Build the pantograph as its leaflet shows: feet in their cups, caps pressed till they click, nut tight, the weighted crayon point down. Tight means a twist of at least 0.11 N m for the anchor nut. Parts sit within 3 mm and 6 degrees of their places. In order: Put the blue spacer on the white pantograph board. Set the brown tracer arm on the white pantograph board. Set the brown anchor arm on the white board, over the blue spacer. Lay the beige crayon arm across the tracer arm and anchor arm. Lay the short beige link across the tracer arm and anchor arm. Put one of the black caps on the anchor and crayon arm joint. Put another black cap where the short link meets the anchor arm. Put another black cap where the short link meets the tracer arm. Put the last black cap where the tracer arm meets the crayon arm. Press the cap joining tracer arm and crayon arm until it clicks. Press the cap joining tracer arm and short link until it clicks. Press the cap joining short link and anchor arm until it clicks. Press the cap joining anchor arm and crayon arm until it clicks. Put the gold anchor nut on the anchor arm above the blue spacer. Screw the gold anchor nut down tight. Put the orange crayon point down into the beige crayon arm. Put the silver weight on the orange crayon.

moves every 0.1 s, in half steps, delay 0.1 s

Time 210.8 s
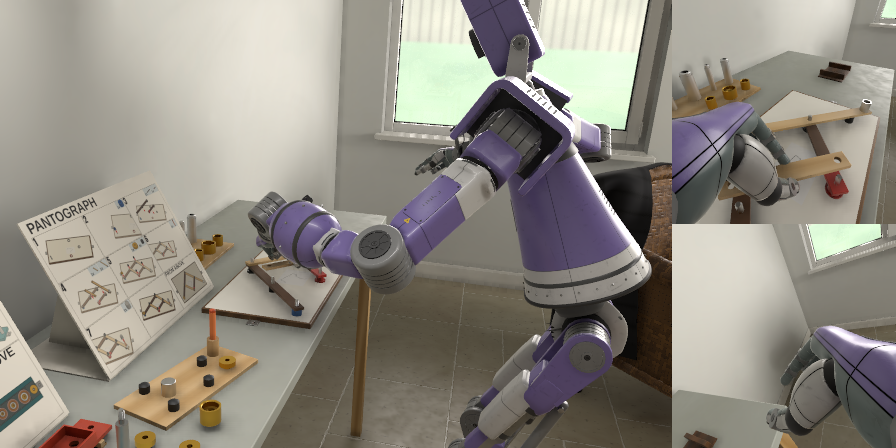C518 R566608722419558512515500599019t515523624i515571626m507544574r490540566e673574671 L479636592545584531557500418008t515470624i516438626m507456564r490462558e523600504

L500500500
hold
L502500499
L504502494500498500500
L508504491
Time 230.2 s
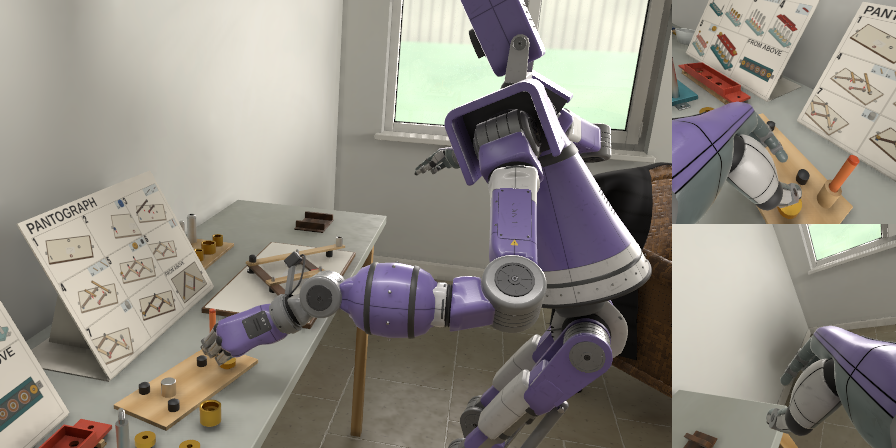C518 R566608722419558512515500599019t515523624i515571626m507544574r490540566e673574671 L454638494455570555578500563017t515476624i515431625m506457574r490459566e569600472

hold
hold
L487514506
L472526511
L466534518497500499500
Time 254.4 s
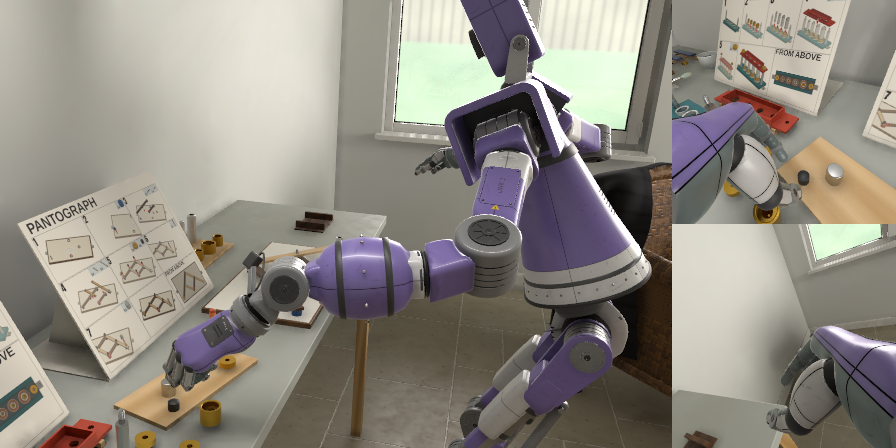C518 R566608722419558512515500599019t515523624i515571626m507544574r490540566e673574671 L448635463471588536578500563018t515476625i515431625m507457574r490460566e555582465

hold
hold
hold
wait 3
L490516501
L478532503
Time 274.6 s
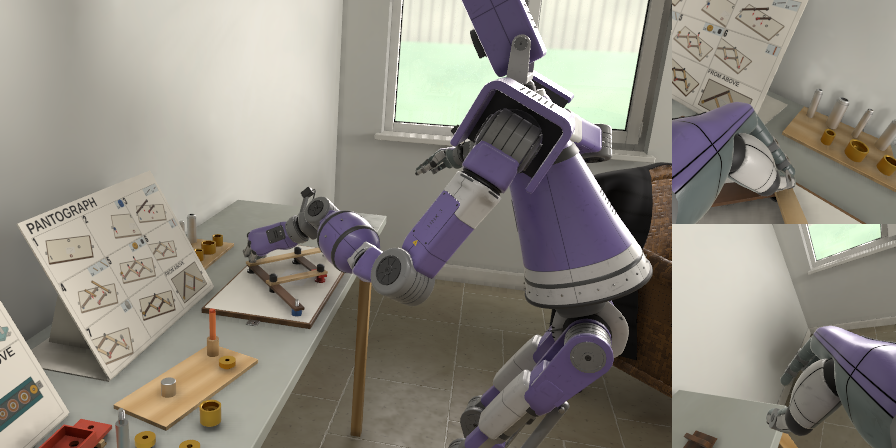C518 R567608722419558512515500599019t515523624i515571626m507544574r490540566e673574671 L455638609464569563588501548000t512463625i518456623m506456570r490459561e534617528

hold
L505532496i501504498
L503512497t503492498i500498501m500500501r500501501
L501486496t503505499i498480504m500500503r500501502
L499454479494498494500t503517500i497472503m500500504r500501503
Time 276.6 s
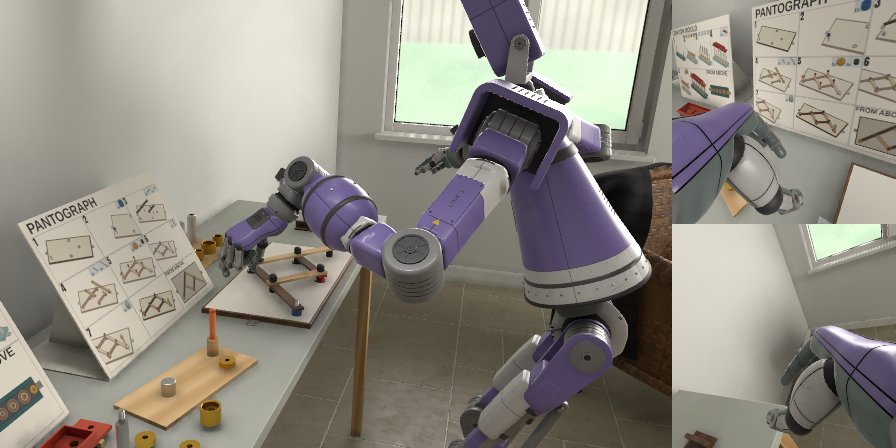C518 R566608722419558512515500599019t515523624i515571626m507544574r490540566e673574671 L457620532485597520581500559027t515482624i515424625m506456574r490460566e534593482

L503512394483496487500e521450449
L501516392483496487500e520450453
L501530401483494487500e519462467
L502546409483494487500
L500560437486496488500
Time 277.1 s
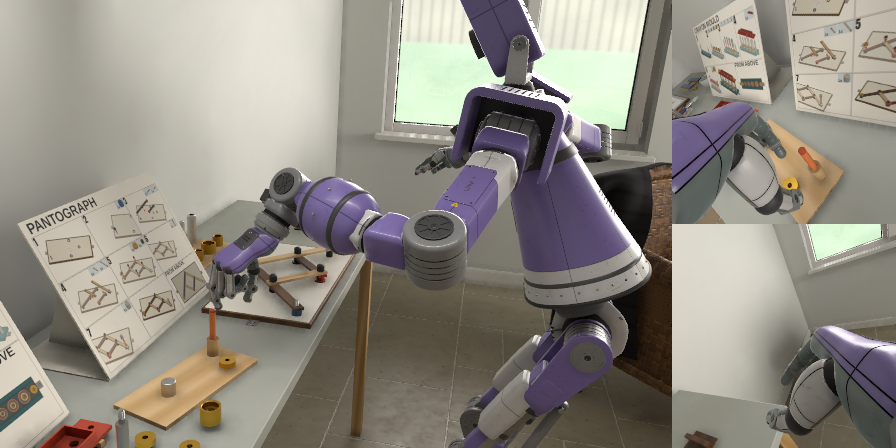C518 R567608722419558512515500599019t515523624i515571626m507544574r490540566e673574671 L458626505496600505578500562027t515482624i515424625m506456574r490460566e540582472

L500564468489498493500
L501546489
L502520499497500499500
hold
hold
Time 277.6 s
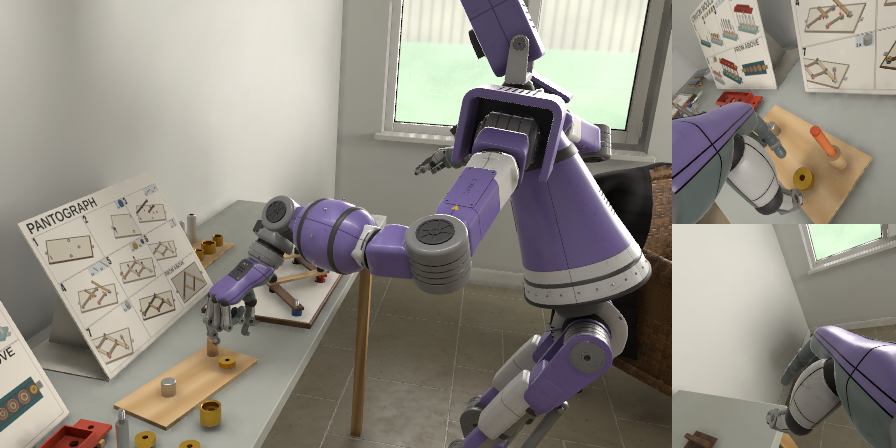C518 R566608722419558512515500599019t515523624i515571626m507544574r490540566e673574671 L458635500500600500578500563027t515482624i515424625m506456574r490460566e540585473

L495516497
L492534494
L492544494
L494544496
L497540497
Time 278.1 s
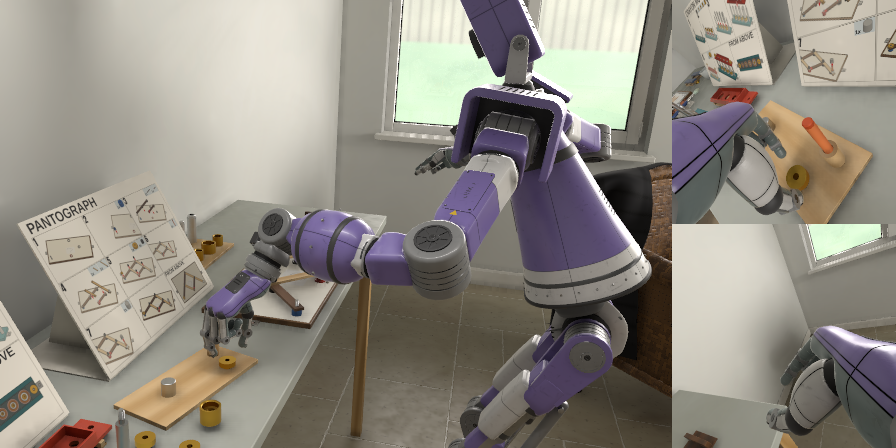C518 R566608722419558512515500599019t515523624i515571626m507544574r490540566e673574671 L456643500500600500578500563027t515482624i515424625m506456574r490460566e540589475

L499530498
L500518500
L500506500
hold
hold
hold
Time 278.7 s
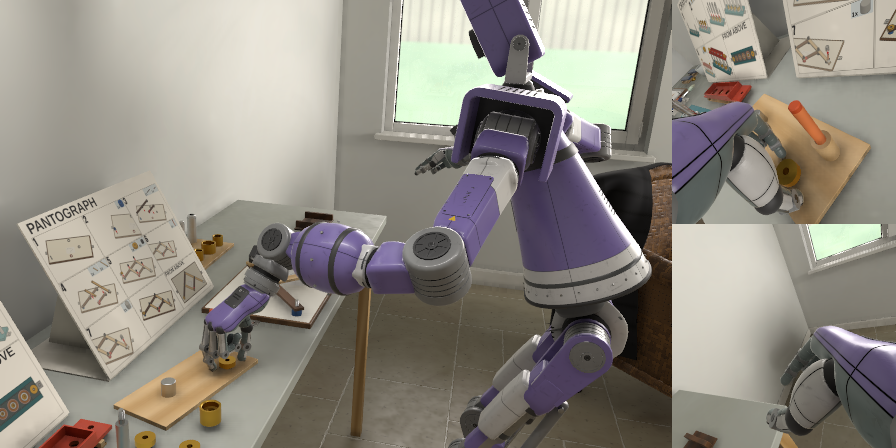C518 R566608722419558512515500599019t515523624i515571626m507544574r490540566e673574671 L456647499500600500578500563027t515482624i515424625m506456574r490460566e541591476

hold
hold
L497498499
hold
L500500500
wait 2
L503500501499498503500
L503502501
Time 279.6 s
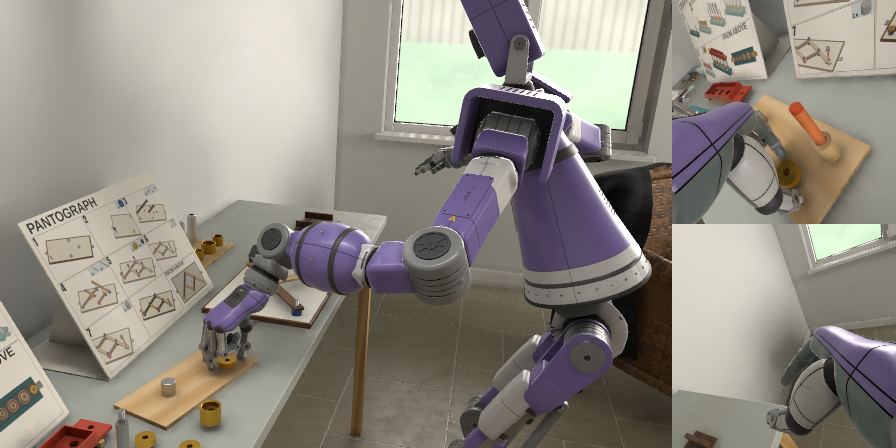C518 R566608722419558512515500599019t515523624i515571626m507544574r490540566e673574671 L456647499500600500578501563027t515482624i515424625m506456574r490460566e541591476

hold
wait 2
Lt500495500i500505500
hold
Li500505500
Lt500496500i500505500
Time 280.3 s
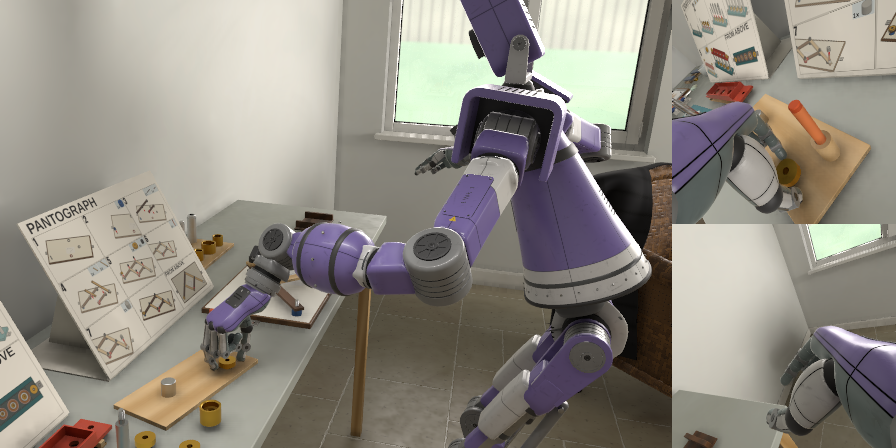C518 R566608722419558512515500599019t515523624i515571626m507544574r490540566e673574671 L456647499499600500577501563021t515478624i515428625m506456574r490460566e541591476

Li500505500
Lt500497500i500505500
Lt500496500i500505500
Lt500499500i500501500
Lt500496499i500505499r500500499
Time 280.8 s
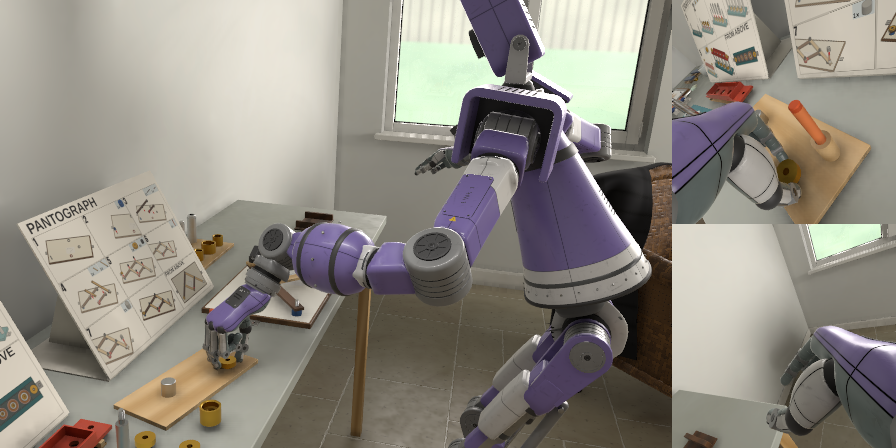C518 R566608722419558512515500599019t515523624i515571626m507544574r490540566e673574671 L456647499499600500577501563015t515475624i515433626m506456574r490460566e541591476

Lt501490498i502511497m500500497r500500497
Lt501486496i502515495
Li502514496m500500497r500500497
Lt501485496i502514496m500500497r500500497
Lm500500497
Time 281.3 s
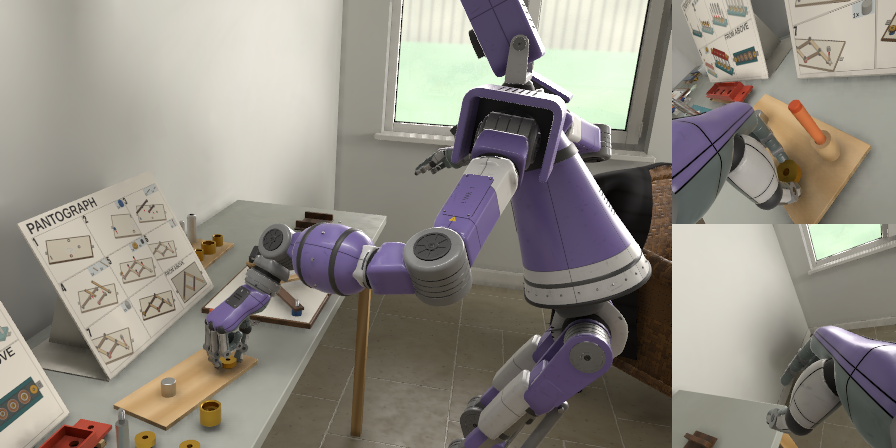C518 R566608722419558512515500599019t515523624i515571626m507544574r490540566e673574671 L456648499499600500577501563014t515474624i515435625m506456571r490459563e541591476

L501486502m500500497r500500497
L503462503
L511444520500508500500m500500497r500499497
L528438546499522498500e501462477
L539446567499532498500e505462475
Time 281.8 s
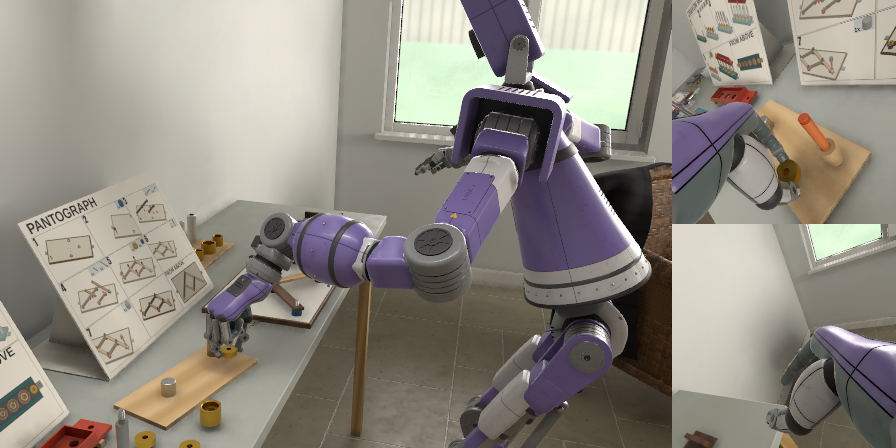C518 R566608722419558512515500599019t515523624i515571626m507544574r490540566e673574671 L458639502499600500580501560013t515474624i515435625m507456566r490459558e541586473

L547460579501536497500m500500497r500499498
L550474587502536499500
L551482591502536499500
L548484588499536498500
L551486591501538497500
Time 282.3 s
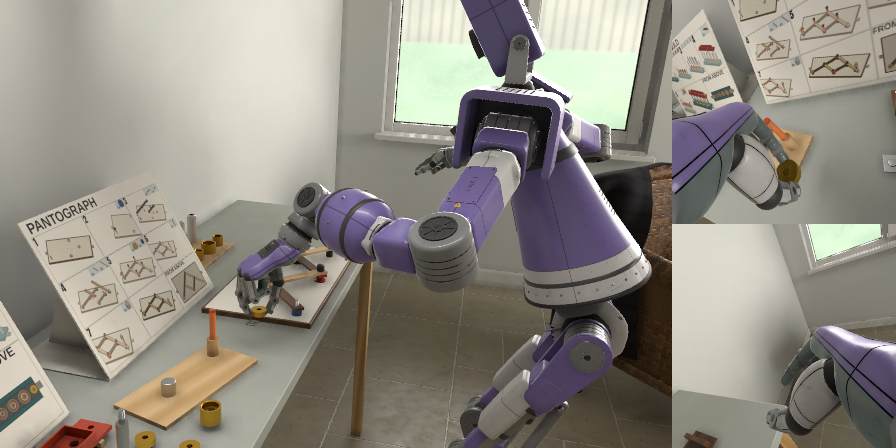C518 R566608722419558512515500599019t515523624i515571626m507544574r490540566e673574671 L470631523499600500595501532013t515474624i515435625m507456563r490458556e541584472

L552494588502536499500
L551502586502536499500
L544516576499532498500
L526532561500522500500
L514534542502514499500
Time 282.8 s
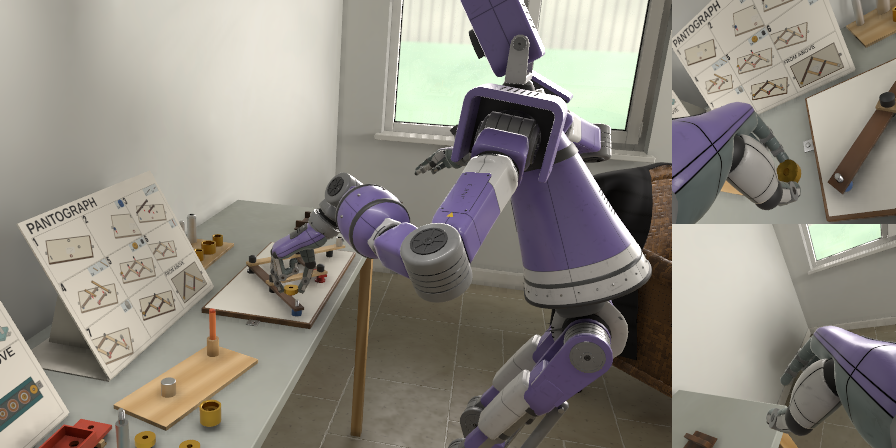C518 R566608722419558512515500599019t515523624i515571626m507544574r490540566e673574671 L483632545500600499600500502013t515474624i515435625m507456563r490458556e540593478

L504518520
hold
hold
hold
L499500503
L498500507e494502506
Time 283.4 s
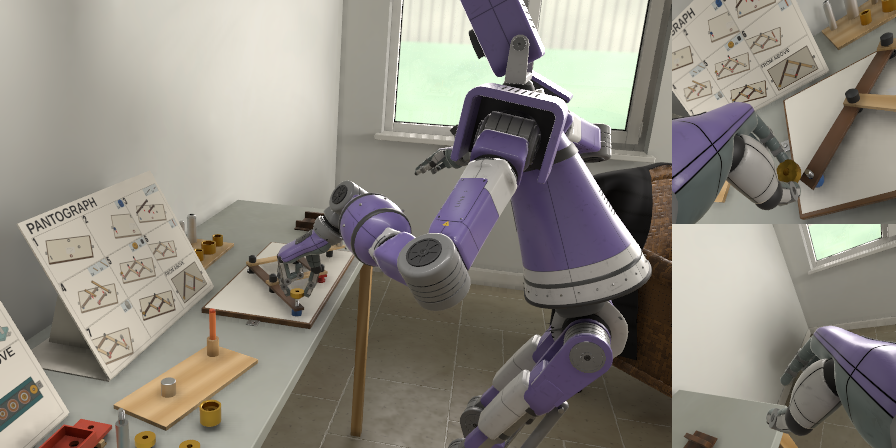C518 R566608722419558512515500599019t515523624i515571626m507544574r490540566e673574671 L484635549500600500600500498013t515474624i515435625m507456563r490458556e540595479

L499500511e490504509
L501500510
L499500511
L499502511
L501506508
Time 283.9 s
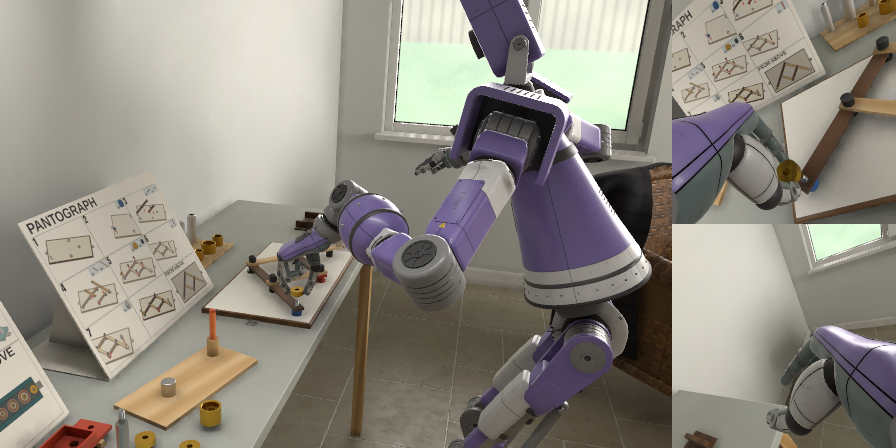C518 R566608722419558512515500599019t515523624i515571626m507544574r490540566e673574671 L484635552500600500600500498013t515474624i515435625m507456563r490458556e539596482

L500508506
L499508503
L500510500
L500510500
L500510500
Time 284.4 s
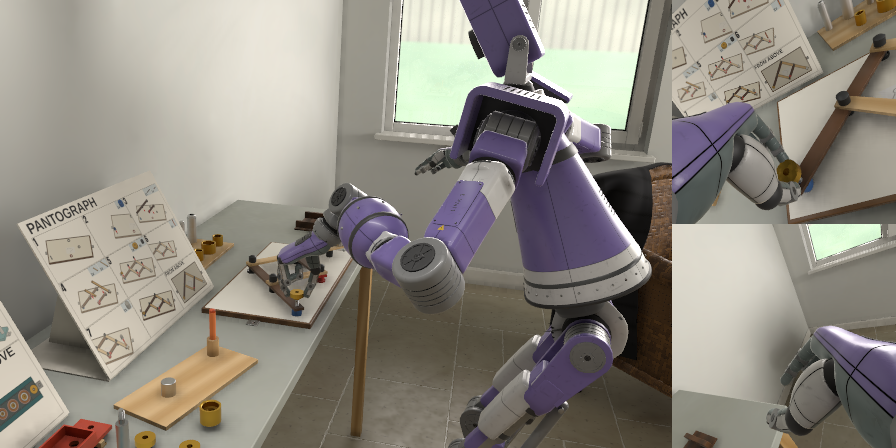C518 R566608722419558512515500599019t515523624i515571626m507544574r490540566e673574671 L484638552500600500600500498013t515474624i515435625m507456563r490458556e539598482

L500510500
L500512500
L500512500
L500510500
hold
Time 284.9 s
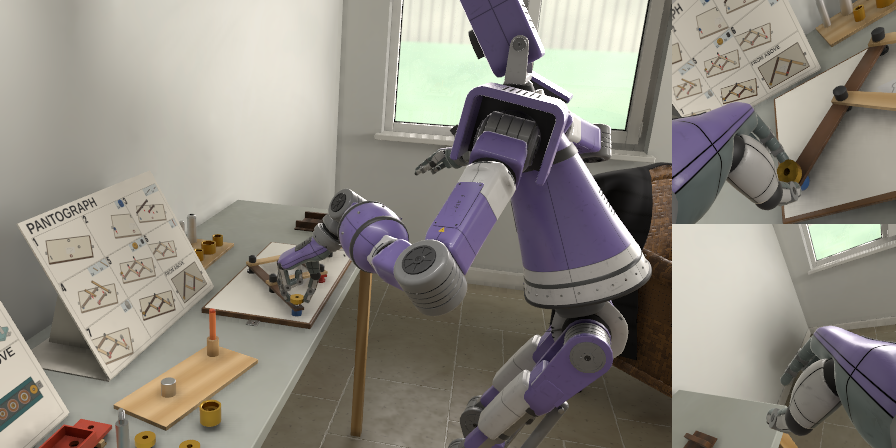C518 R567608722419558512515500599019t515523624i515571626m507544574r490540566e673574671 L484640553500600500600500498014t515474624i516435625m507456563r490458556e540599483

L500500500
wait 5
Lt501489497i502511497
Lt500497499i500503499m500500501r500500501
Lt500505500i500495500m500500502r500501502
Lm500500503r500501503
Lt501503500i500497500m500500503
Li499499500m500500503r500500502
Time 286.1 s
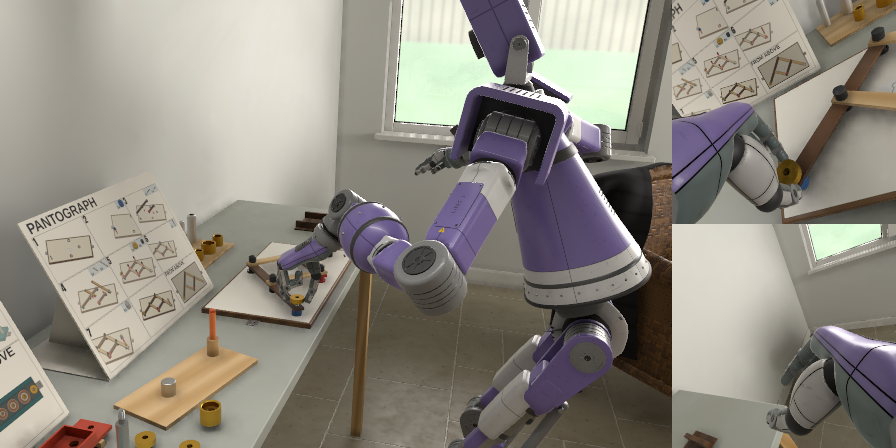C518 R566608722419558512515500599019t515523624i515571626m507544574r490540566e673574671 L484640553500600500600500498020t515478624i516431625m507456565r490459558e540599483

Lt502500500
Lt501498500i499502500r500500502
Lt501493499i501507499m500500501
Lt500488498i501512498
Lt500486498i502514498m500500501
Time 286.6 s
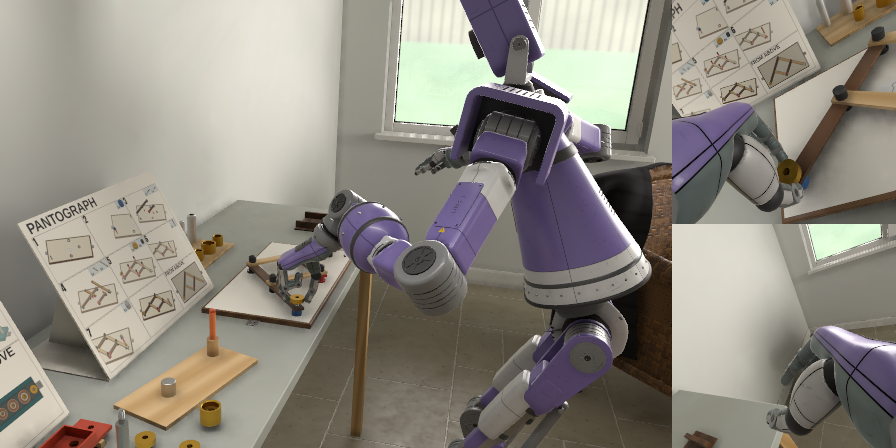C518 R566608722419558512515500599019t515523624i515571626m507544574r490540566e673574671 L484640553500600500600500498015t517475624i515434625m507456568r490459561e540599483

Lt497488498m500500501
Lt497488498i503512497r500500501
Lt496487497i504513496m500500501
Lt496486497i505513496
Lt495485497i505513496
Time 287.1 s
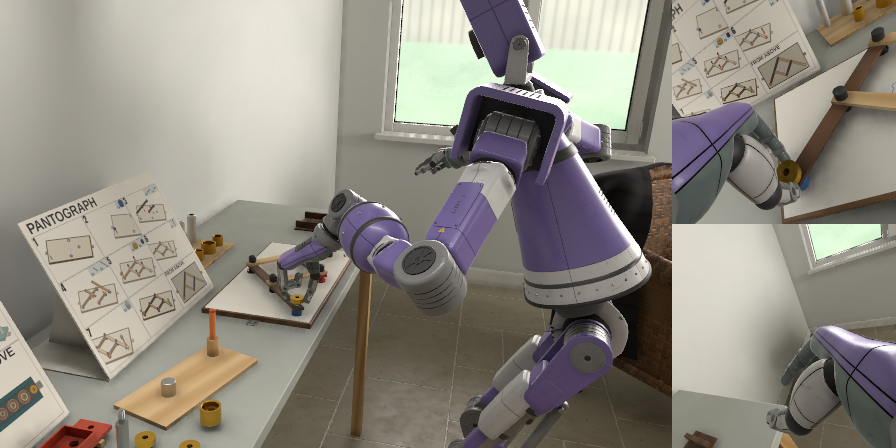C518 R566608722419558512515500599019t515523624i515571626m507544574r490540566e673574671 L484640553500600500600500498013t512474624i519436626m507456569r490459562e540599483

Lt496484497i504514496
Lt497483498i502515496
L499500498t500483498i501515496
Lt502484498
Lt497498500i503502500
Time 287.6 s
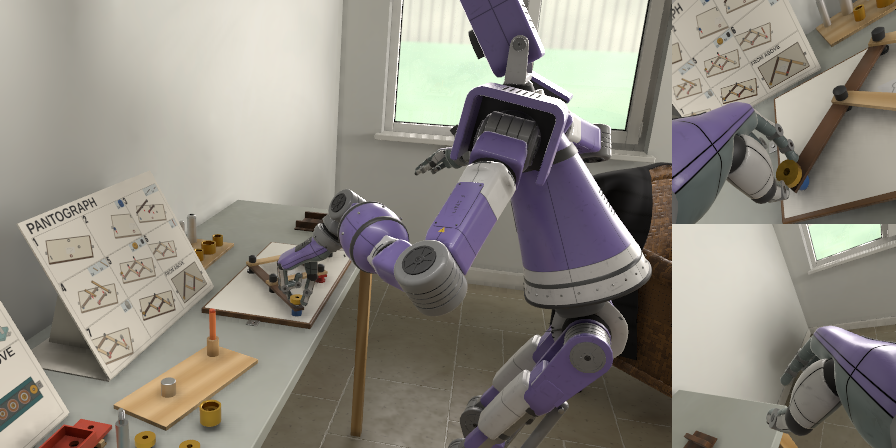C518 R566608722419558512515500599019t515523624i515571626m507544574r490540566e673574671 L484640553500600500600500498004t501467624i530440625m507456569r490459562e540599483

L500500500t496502500i504499500m500500501
Lt497503500i503498500
Lt502506500i497494500
Lt510509500i489492500
Lt517508500i484492500
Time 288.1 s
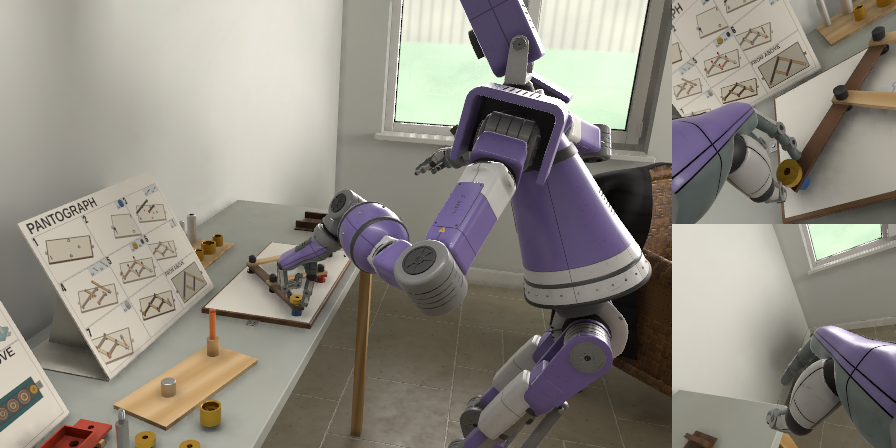C518 R566608722419558512515500599019t515523624i515571626m507544574r490540566e673574671 L484640552500600500600500498013t502473624i528435626m507456570r490459562e540599483

Lt515504500i486497500
Lt509498499i493503499
Lt504491498i499510498
Lt501487497i501514497
Lt498487498i502513497
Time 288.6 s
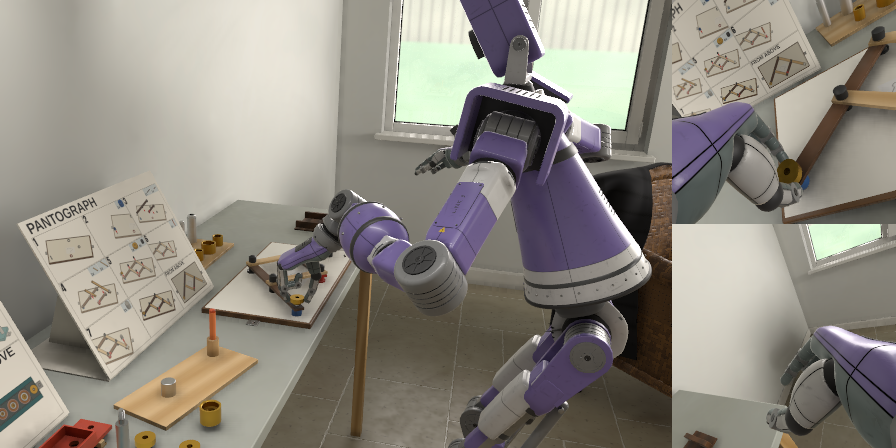C518 R566608722419558512515500599019t515523624i515571626m507544574r490540566e673574671 L484640552500600500600500498014t517475624i515435625m507456570r490459562e540599483

Lt497488498
Lt496488498i503512497
Lt496487497i504513496
Lt496486497i505513496
Lt496485497i505514496
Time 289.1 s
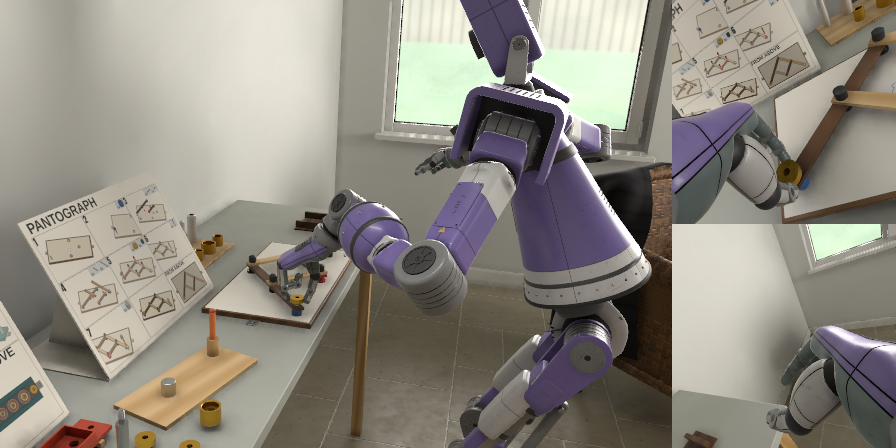C518 R566608722419558512515500599019t515523624i515571626m507544574r490540566e673574671 L484640553500600500600500498013t510474624i520436625m507456570r490459562e540599483

Lt497484498i504514497
Lt499484498i502515496
Lt501484498i500515496
Lt496497500i503503500
Lt495500500i503499500
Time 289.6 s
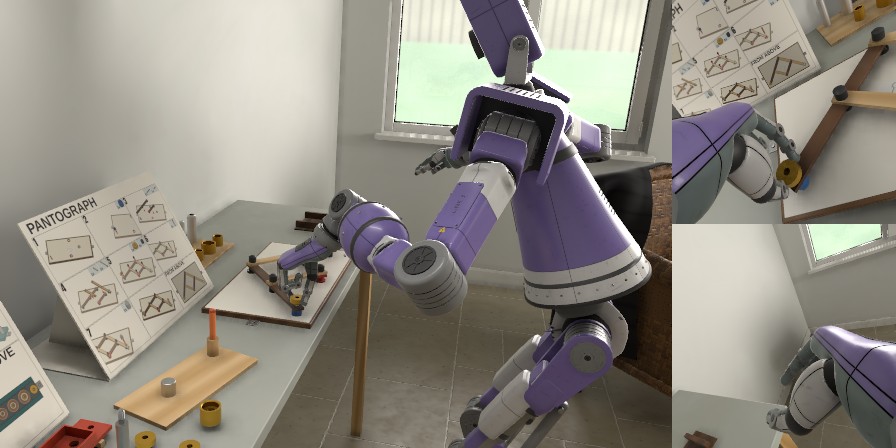C518 R566608722419558512515500599019t515523624i515571626m507544574r490540566e673574671 L484640553500600500600500498004t501468624i531441625m507456570r490459562e540599483

Lt496502500i503498500
Lt500505500i500496500
Lt508508500i493493500
Lt515509500i486492500
Lt517506500i484494500
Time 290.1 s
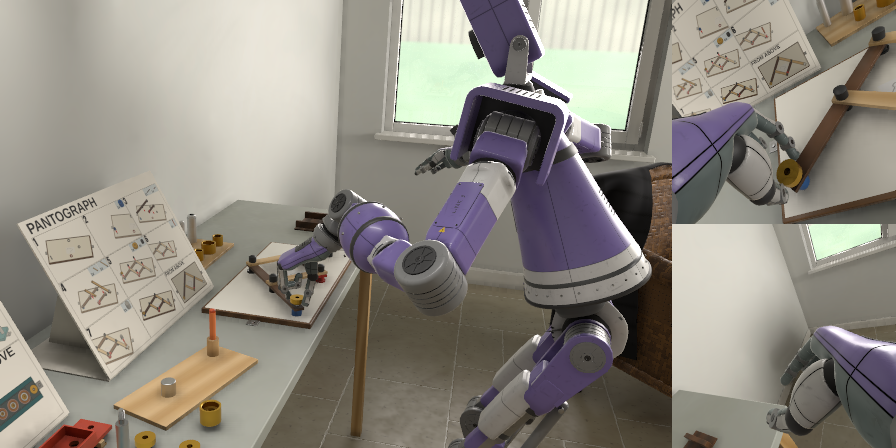C518 R566608722419558512515500599019t515523624i515571626m507544574r490540566e673574671 L484640552500600500600500498016t506475624i525433626m507456570r490459562e540599483

Lt512501499i490500499
Lt505493499i496507499
Lt502487498i501513498
Lt500486498i501513498
Lt497488498i502512497
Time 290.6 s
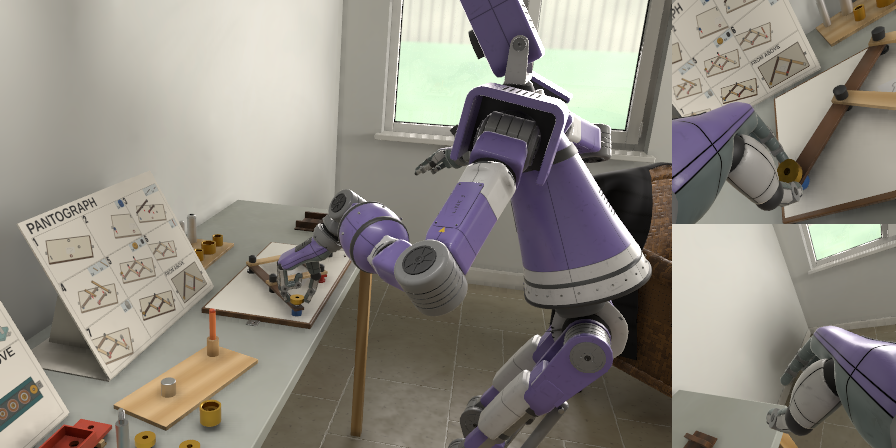C518 R566608722419558512515500599019t515523624i515571626m507544574r490540566e673574671 L484640552500600500600500498014t517474624i515435625m507456570r490459562e540599483

Lt496488497i503512496
L500502500t495487497i504513496
Lt496486497i505513496
Lt496485497i505514496
Lt497484497i504514496
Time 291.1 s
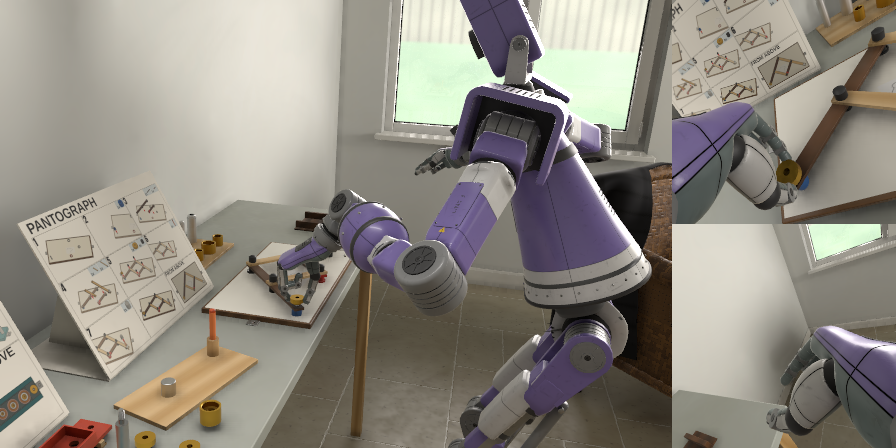C518 R566608722419558512515500599019t515523624i515571626m507544574r490540566e673574671 L484640553500600500600500498012t509473624i522436625m507456570r490459562e540599483

Lt498484498i502515496
Lt500484498i500515496
hold
Lt496499500i504501500
Lt495502500i504498500
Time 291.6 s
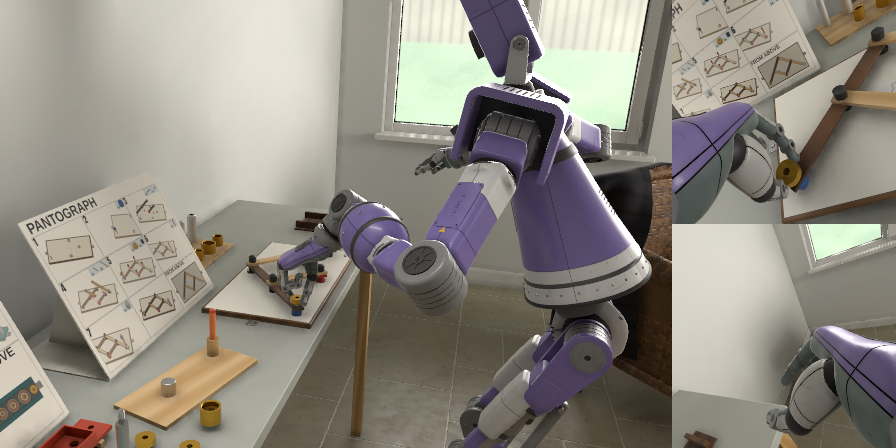C518 R566608722419558512515500599019t515523624i515571626m507544574r490540566e673574671 L484640553500600500600500498004t501468624i530441625m507456570r490459562e540599483

Lt497504500i502497500
Lt504507500i496494500
Lt512509500i488492500
Lt517507500i484493500
Lt514503500i488498500
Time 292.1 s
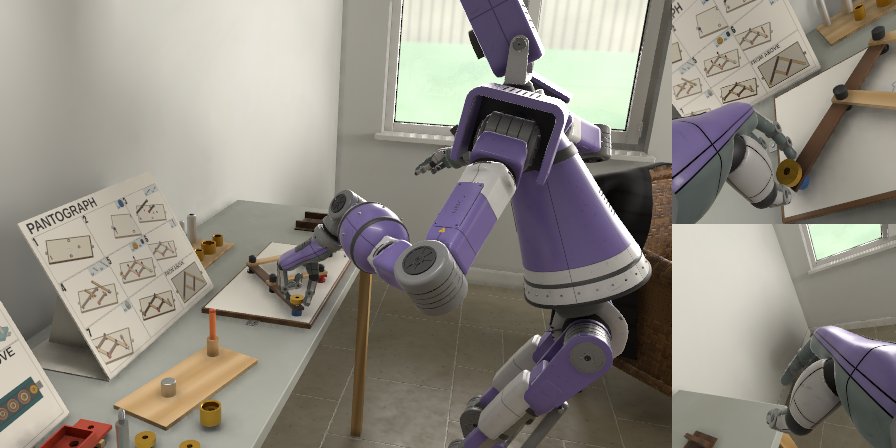C518 R566608722419558512515500599019t515523624i515571626m507544574r490540566e673574671 L484640552500600500600500498018t509477624i521432625m507456570r490459562e540599483

Lt508496499i494504499
Lt503489498i500511498
Lt501486497i501514497
Lt498488498
Lt497488498i502513497
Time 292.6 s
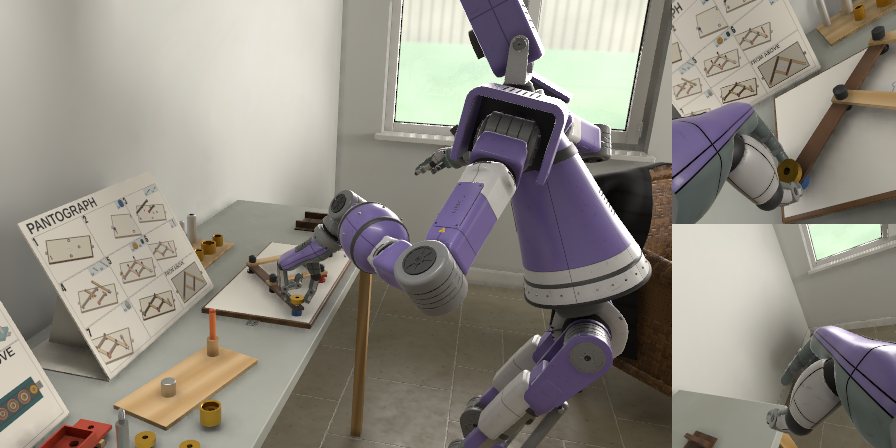C518 R566608722419558512515500599019t515523624i515571626m507544574r490540566e673574671 L484640552500600500600500498014t516474624i515435625m507456570r490459562e540599483

Lt496487498i504513497
Lt496486497i505513496
Lt496485497i506514496
Lt496484497i504514496
Li503515496
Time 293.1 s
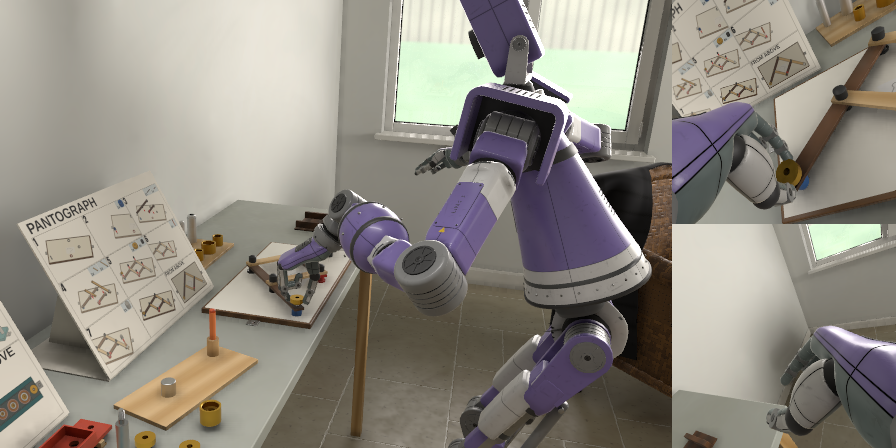C518 R566608722419558512515500599019t515523624i515571626m507544574r490540566e673574671 L484640553500600500600500498011t507472624i524437625m507456570r490459562e540599483

Lt500484498i501515496
Lt501485498
Lt496498500i503502500
Lt495501500i504499500
Lt496502500i503498500
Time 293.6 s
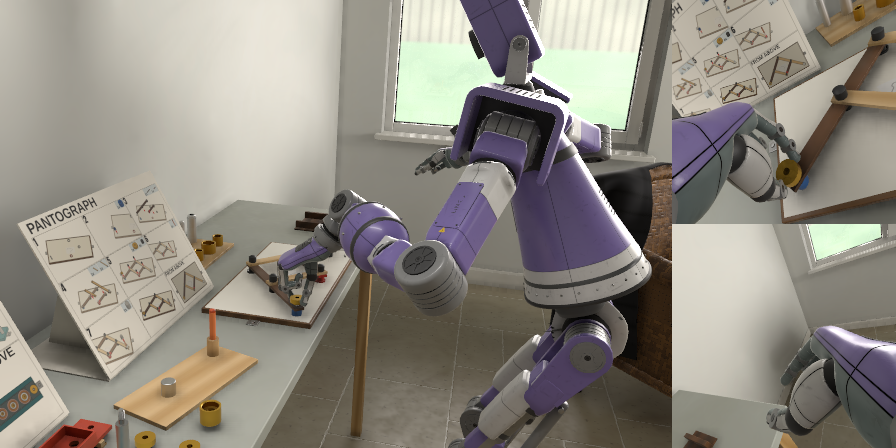C518 R566608722419558512515500599019t515523624i515571626m507544574r490540566e673574671 L484640553500600500600500498005t499468624i531440625m507456570r490459562e540599483

Lt501505500i498495500
Lt509508500i491492500
Lt516509500i485492500
Lt517506500i486495500
Lt510499499i491502499
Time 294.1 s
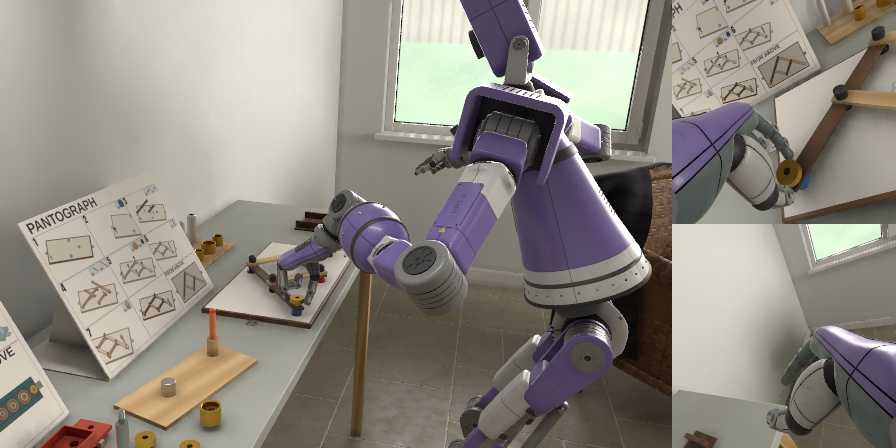C518 R566608722419558512515500599019t515523624i515571626m507544574r490540566e673574671 L484640552500600500600500498019t513478624i518431625m507456570r490459562e540599483

Lt504492499i497509499
Lt501486498i501514498
Lt498487498i502513498
Li502513497
Lt497488497i503513496
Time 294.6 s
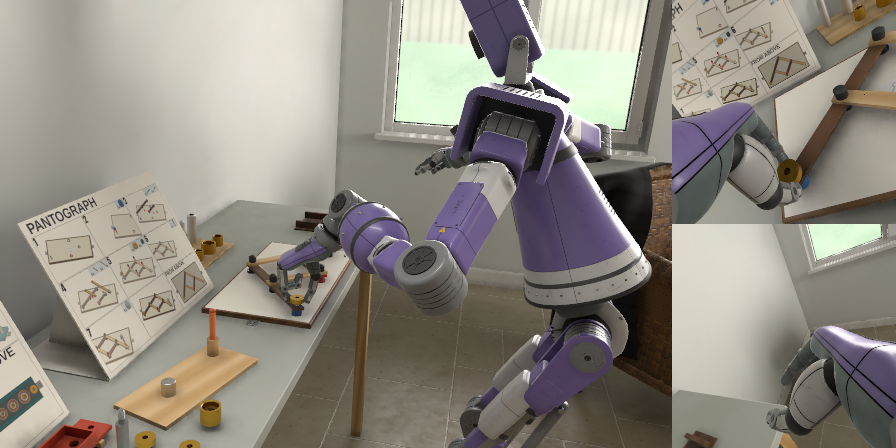C518 R566608722419558512515500599019t515523624i515571626m507544574r490540566e673574671 L484640552500600500600500498014t515474624i515435626m507456570r490459562e540599483

Lt496487497i504513496
Lt496486497i506513496
Lt496485497i505514496
Lt497484498i504515496
Lt499484498i502515496
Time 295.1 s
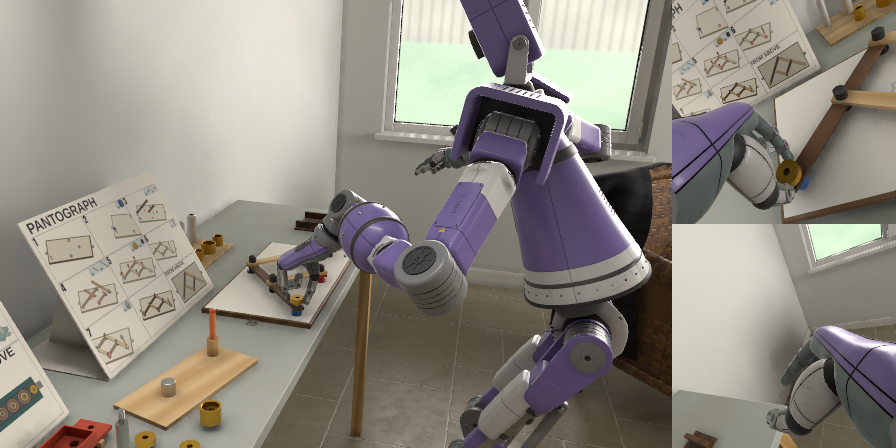C518 R566608722419558512515500599019t515523624i515571626m507544574r490540566e673574671 L484640553500600500600500498010t506472624i525437625m507456570r490459562e540599483

Lt500484498i500515496
Lt497497500i503503500
Lt496500500i503500500
Lt496502500i504498500
Lt499504500i501497500
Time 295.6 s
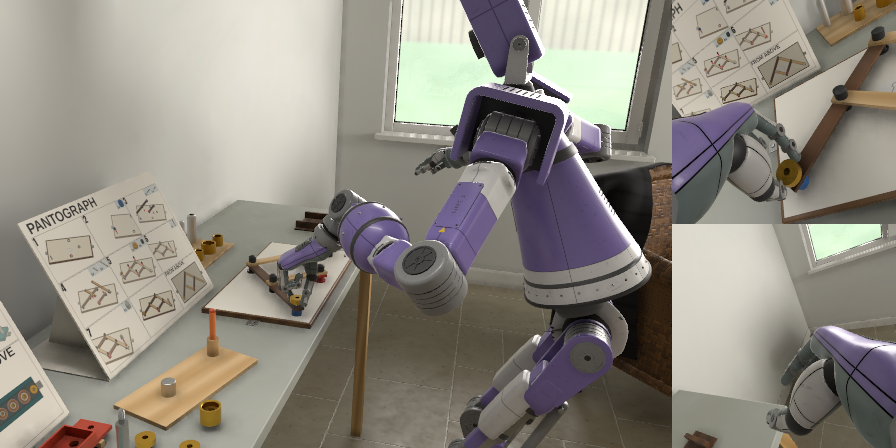C518 R566608722419558512515500599019t515523624i515571626m507544574r490540566e673574671 L484640553500600500600500498006t498469624i532440625m507456570r490459562e540599483

Lt506507500i495493500
Lt514509500i487492500
Lt517507500i484494500
Lt512502500i488499500
Lt506495499i495506499
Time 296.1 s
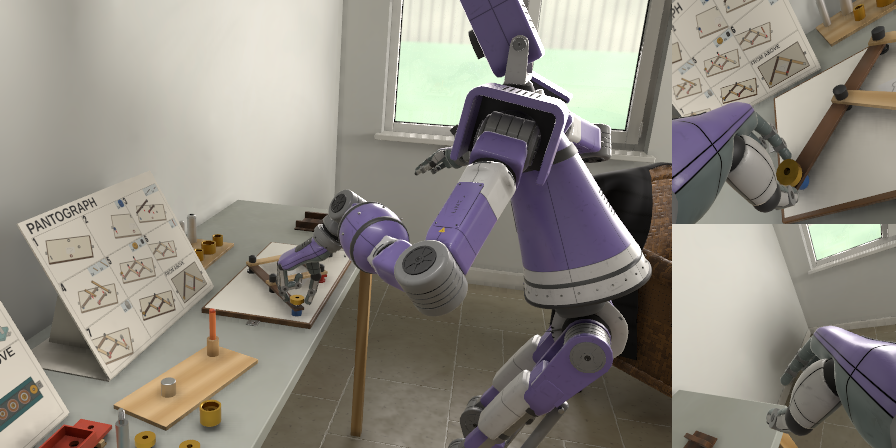C518 R566608722419558512515500599019t515523624i515571626m507544574r490540566e673574671 L484640552500600500600500498019t515478624i516431626m507456570r490459562e540599483

Lt502488498i500512498
Lt501486498i502514497
Lt498488498
Lt497488497
Lt497487497i504513496
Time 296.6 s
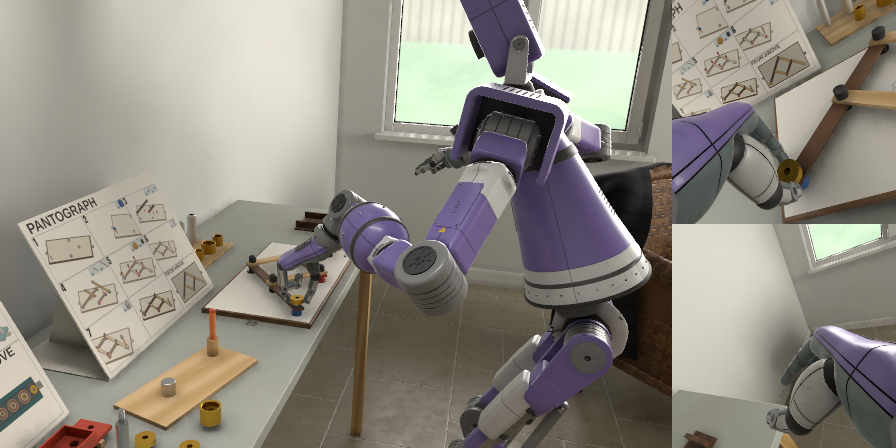C518 R566608722419558512515500599019t515523624i515571626m507544574r490540566e673574671 L484640552500600500600500498014t515474624i515435626m507456570r490459562e540599483

Lt496486497i505513496
Lt496485497i505514496
Lt497484498i504515496
Lt498484498i503515496
Lt500484498i501515496
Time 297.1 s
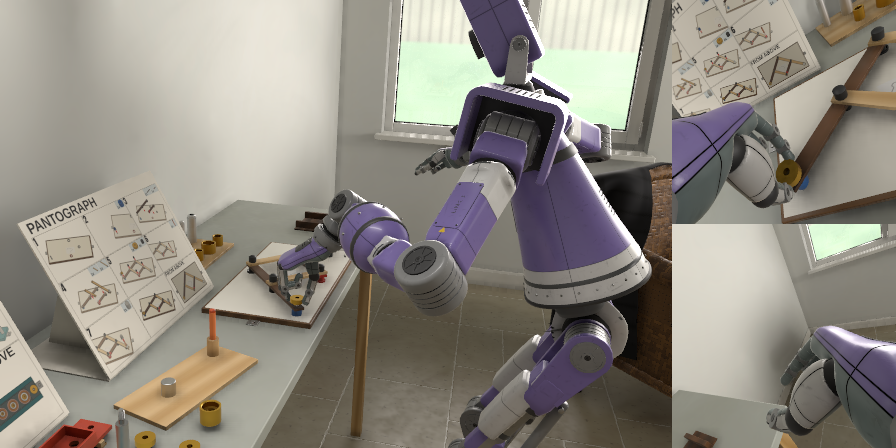C518 R566608722419558512515500599019t515523624i515571626m507544574r490540566e673574671 L484640553500600500600500498009t504470624i526438626m507456570r490459562e540599483

Lt502485498i499515496
Lt497499500i504502500
Lt495502500i504499500
Lt497503500i503497500
L500502500t503506500i497494500
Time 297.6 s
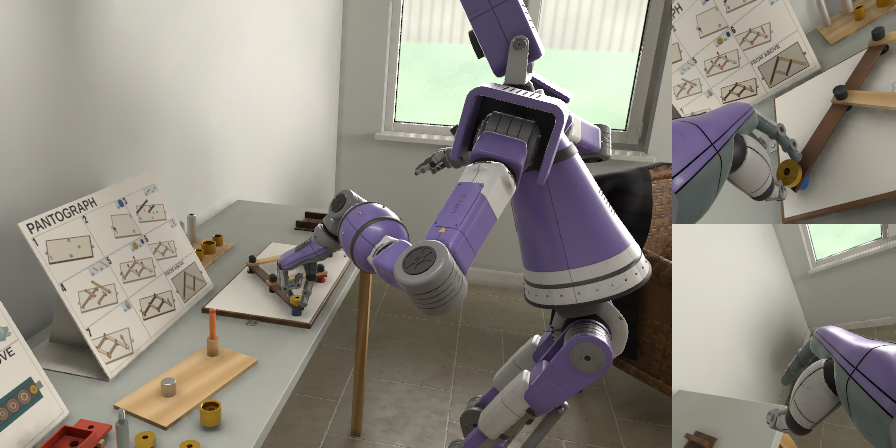C518 R566608722419558512515500599019t515523624i515571626m507544574r490540566e673574671 L484640552500600500600500498007t497469624i533440625m507456570r490459562e540599483

Lt511508500i490492500
Lt517508500i484493500
Lt515504500i486497500
Lt509498499i492503499
Lt503491498i498510498
